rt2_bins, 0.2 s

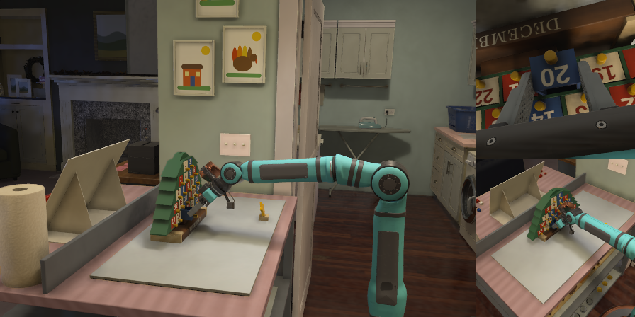R 774 22 101, 70 8 -71, -12 99 0, 50. Base. Camera 71 1576 638, 31 -93 -19, -95 -32 2

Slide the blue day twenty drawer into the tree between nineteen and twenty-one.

0 137 129 128 128 128 128 153 128 128 128
